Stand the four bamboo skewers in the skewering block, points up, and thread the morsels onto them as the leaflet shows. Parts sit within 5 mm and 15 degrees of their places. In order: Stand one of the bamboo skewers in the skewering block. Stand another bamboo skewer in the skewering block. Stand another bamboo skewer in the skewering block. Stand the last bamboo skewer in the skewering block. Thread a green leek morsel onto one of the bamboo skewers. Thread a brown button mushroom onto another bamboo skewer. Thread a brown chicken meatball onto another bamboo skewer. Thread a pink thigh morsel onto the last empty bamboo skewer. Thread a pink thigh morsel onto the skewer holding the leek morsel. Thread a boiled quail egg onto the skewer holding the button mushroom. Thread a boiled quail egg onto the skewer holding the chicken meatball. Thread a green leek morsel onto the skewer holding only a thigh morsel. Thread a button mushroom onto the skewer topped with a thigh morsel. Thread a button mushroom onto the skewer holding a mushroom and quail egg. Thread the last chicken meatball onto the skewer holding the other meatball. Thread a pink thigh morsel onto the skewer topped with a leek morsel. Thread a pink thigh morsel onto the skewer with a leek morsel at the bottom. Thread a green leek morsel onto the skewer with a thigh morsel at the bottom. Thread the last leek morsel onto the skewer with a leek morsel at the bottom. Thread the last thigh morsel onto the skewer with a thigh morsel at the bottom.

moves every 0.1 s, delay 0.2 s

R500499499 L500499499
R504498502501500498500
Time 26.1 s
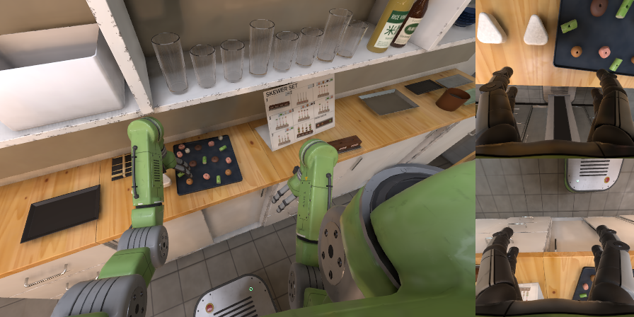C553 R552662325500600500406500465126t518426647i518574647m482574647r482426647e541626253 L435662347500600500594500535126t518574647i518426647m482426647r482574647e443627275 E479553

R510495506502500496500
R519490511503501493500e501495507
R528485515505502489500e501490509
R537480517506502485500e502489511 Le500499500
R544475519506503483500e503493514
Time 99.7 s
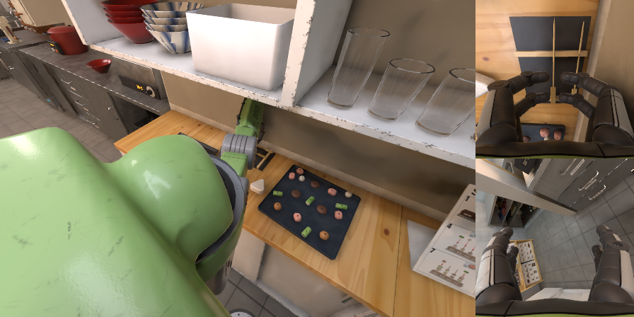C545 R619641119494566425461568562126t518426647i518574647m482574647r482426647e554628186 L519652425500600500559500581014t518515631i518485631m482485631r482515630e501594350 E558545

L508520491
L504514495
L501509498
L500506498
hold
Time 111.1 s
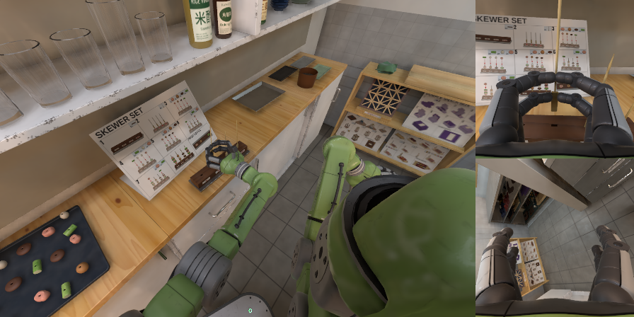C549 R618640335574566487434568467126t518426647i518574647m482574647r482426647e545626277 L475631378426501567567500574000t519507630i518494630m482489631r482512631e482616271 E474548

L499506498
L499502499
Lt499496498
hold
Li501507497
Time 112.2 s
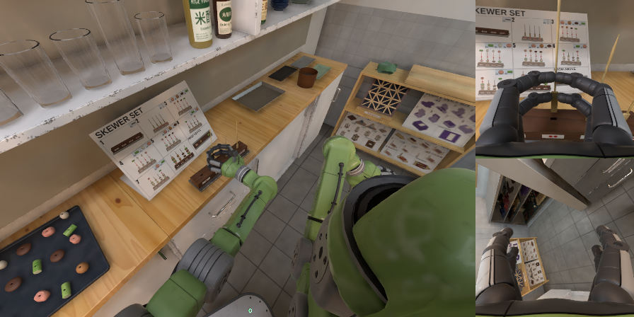C549 R618640335574566487434567467126t518426647i518574647m482574647r482426647e545626277 L475636378426501568568500574000t518507631i518494631m482489631r482512631e483615272 E474548

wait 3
L500500498501500499500
L499501496503501498500
L499503495504501497500
L498504494504500496500
L498503495505500495500
L498504496505500495500
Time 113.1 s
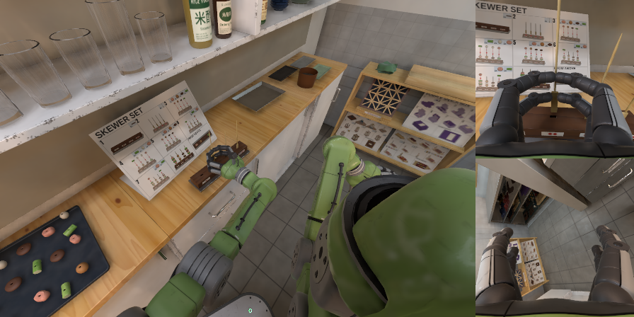C549 R618640335574566487434567467126t518426647i518574647m482574647r482426647e545626277 L475637377427500568568495573000t518507631i518494631m482489631r482512631e482617270 E474548

L498503497504500496500
L499503498
L499503498
L499502499
hold
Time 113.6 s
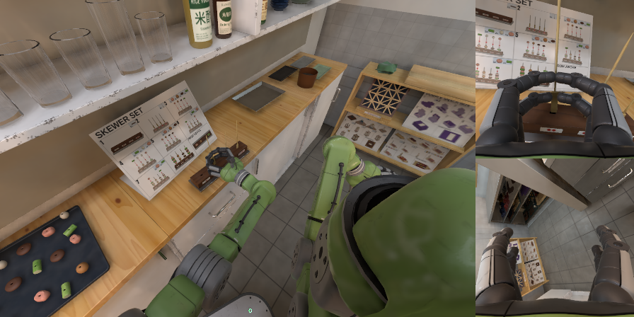C549 R618640335574566487434567467126t518426647i518574647m482574647r482426647e545626277 L474640376427501568567486573000t518507631i518494631m482489631r482512631e482618269 E474548

L499500498
L500500497499500501500
hold
L500499499498500502500
L500500499497500503500
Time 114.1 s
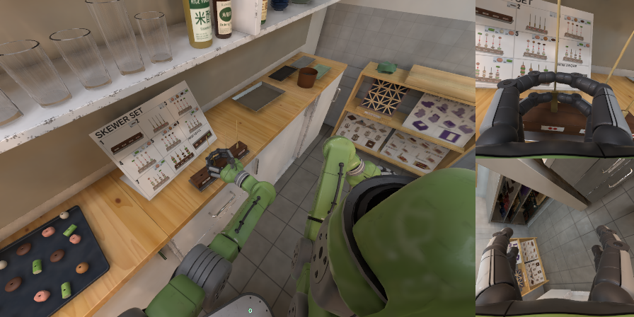C549 R618640335574566487434567467126t518426647i518574647m482574647r482426647e545626277 L474640376427501568568488573000t518507631i518494631m482489631r482512631e482618270 E474548

L500500500497500503500
L501502500496500503500t501495497m500515491
L501503500496500504500
L501504500497500503500
L501505500498500502500
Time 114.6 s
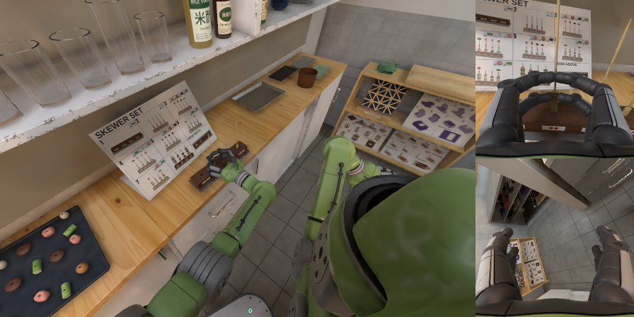C549 R618640335574566487434567467126t518426647i518574647m482574647r482426647e545626277 L475641377427501568568495573000t518506631i518494631m482489631r482512631e482617271 E474548

L500505499
L500504499
L499505498
L499505498
L499505498
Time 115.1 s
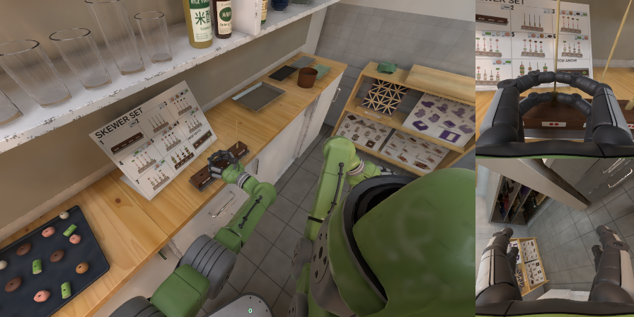C549 R618640335574566487434567467126t518426647i518574647m482574647r482426647e545626276 L475644377427500568568499573000t519506631i518494631m482489631r482512631e484614273 E474548

L500504498
L500504498
L499503498t500497498i500505498m500510495r500488492
L499502498t500499500i500501500m500502499r500498499
Lt500501500i500499500m500499500r500501500
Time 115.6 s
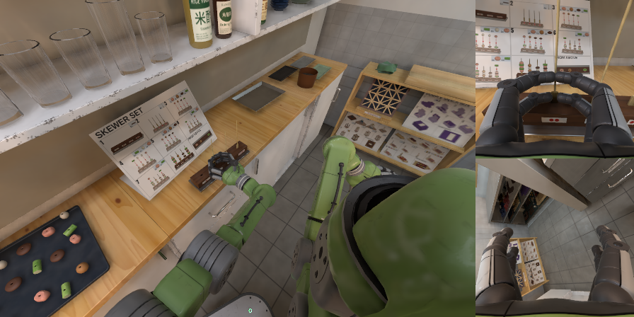C549 R618640335574566487434568467126t518426647i518574647m482574647r482426647e545626276 L475647377427500568568499573000t519506631i518494631m482489631r482512631e485612275 E474548

Lt500502500i500498500m500498500r500502500
Lt500503500i500497500m500497500r500503500
L500498499t500505500i500494500m500496500r500504500
Lt500510500i500489500m500491500r500509500
Lt500509499i500491499m500494499r500506500
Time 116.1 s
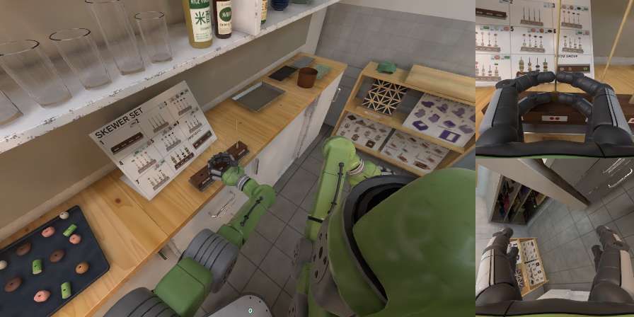C549 R618640335574566487434567467126t518426647i518574647m482574647r482426647e545626277 L475648377427500568568499573001t519509632i518492632m482487631r482514631e485612276 E474548

Lm500497499r500503500
Lt500502499r500499500
Lr500498500
hold
hold
hold
